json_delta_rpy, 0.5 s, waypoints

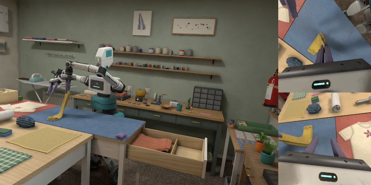R 519 -233 326, 59 34 -73, 21 -94 -27, 56. L 469 -30 361, 5 -2 -100, -94 35 -6, 5. Base. Camera 1521 1558 724, -80 -58 -17, -60 80 8

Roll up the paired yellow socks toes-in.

{"right": {"position": {"x": -0.2, "y": 0.1, "z": 0.1}}, "left": {"position": {"x": 30.5, "y": 39.2, "z": 28.5}, "rotation": {"roll": 0.8, "pitch": 1.5, "yaw": -4.1}, "grip": 0.03}}
